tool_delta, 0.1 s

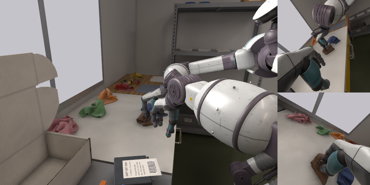R 62 419 877, -4 100 2, -80 -5 60, 1, tips 21 45 153, 29 66 155, 6 67 155. L 107 363 644, -4 100 9, 41 10 -90, 55, tips 21 -20 153, 30 -96 155, 5 -96 155. Base. Camera 1273, 0 31 95, 100 -1 0

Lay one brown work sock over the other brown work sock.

R499495505500500500499t504529488i500481491m501490495 L500500500500500500499t500499500i500500500m500500500 B500500500
